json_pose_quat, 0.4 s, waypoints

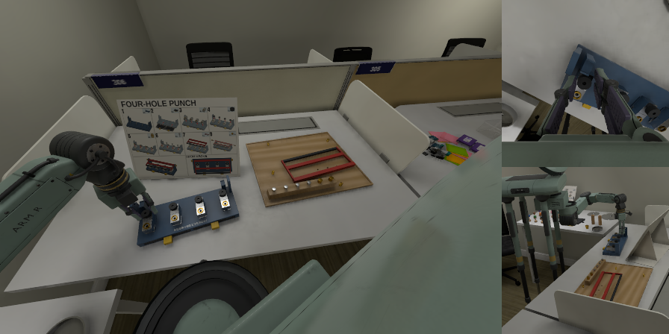R 599 105 75, 0 0 -100, 21 -98 0, 30. Base. Head -32 48. Camera 223 -42 541, 57 -36 -74, -53 -85 0
{"arm": {"position": [0.599, 0.105, 0.075], "rotation": [0.002, -0.994, -0.105, -0.002], "gripper": 0.030}, "base": [0.000, 0.000, 0.000], "head": [-0.560, 0.838]}

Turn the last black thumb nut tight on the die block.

{"arm": {"position": [0.599, 0.105, 0.076], "rotation": [0.002, -0.994, -0.106, -0.002], "gripper": 0.014}}
